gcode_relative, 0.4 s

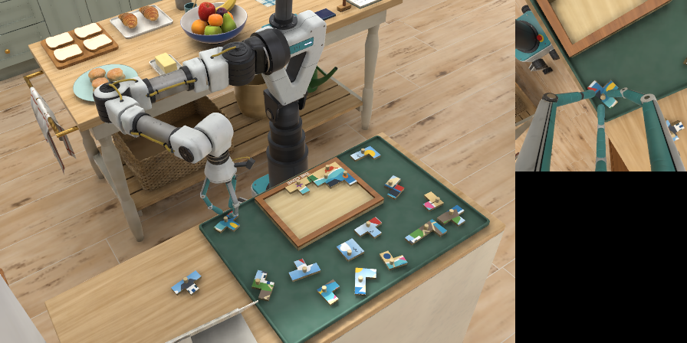R 353 -444 57, 0 1 -100, 54 -84 -1, 27, tips 0 -20 199, 17 10 199, -17 10 199. Base. Camera 1322 -860 1193, -64 35 -69, 53 84 -7

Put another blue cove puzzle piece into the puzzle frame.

G91 G1 X-0.5 Y-1.9 Z-4.2
